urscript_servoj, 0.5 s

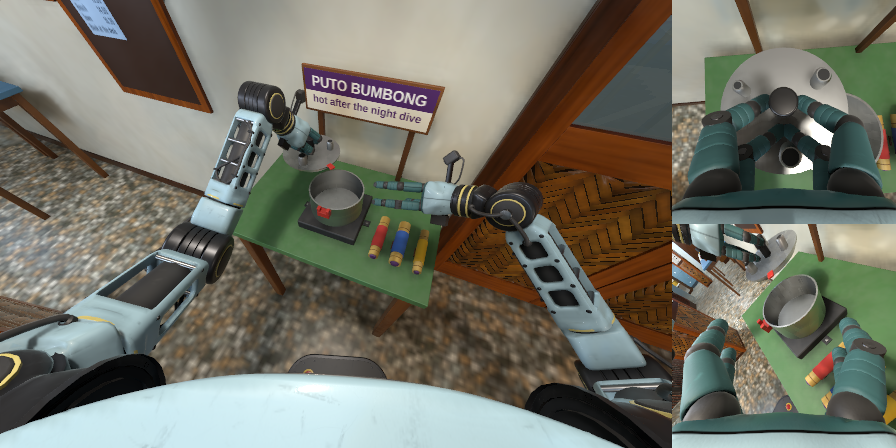R joints 10 43 -13 126 -112 57 -74, 492 -116 240, 53 70 -48, 49 -71 -50, 112, tips 19 -66 131, 19 66 131, -19 66 131, -19 -66 131. L joints 50 7 -20 77 25 -85 87, 677 119 230, 54 -24 -81, -41 -91 0, 22, tips 18 19 130, 19 -20 131, -19 -4 130, -19 5 130. Torso joints 689. Camera 127 3 628, 57 3 -82, 6 -100 0
servoj([0.1720, 0.7441, -0.2200, 2.1967, -1.9575, 1.0001, -1.2846]) # right
rq_move(0) # right
set_thumb([0.019, -0.066, 0.131]) # right
set_index([0.019, 0.066, 0.131]) # right
set_middle([-0.019, 0.066, 0.131]) # right
set_ring([-0.019, -0.066, 0.131]) # right
servoj([0.8695, 0.1152, -0.3459, 1.3381, 0.4287, -1.4920, 1.5172]) # left
rq_move(204) # left
set_thumb([0.018, 0.019, 0.130]) # left
set_index([0.019, -0.020, 0.131]) # left
set_middle([-0.019, -0.004, 0.130]) # left
set_ring([-0.019, 0.005, 0.130]) # left
set_torso([0.689])

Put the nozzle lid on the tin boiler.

servoj([0.8876, 0.1204, -0.3331, 1.2963, 0.6845, -1.5354, 1.1316]) # left
rq_move(238) # left
set_thumb([0.018, -0.006, 0.118]) # left
set_index([0.019, 0.021, 0.106]) # left
set_middle([-0.019, 0.030, 0.103]) # left
set_ring([-0.019, -0.030, 0.102]) # left
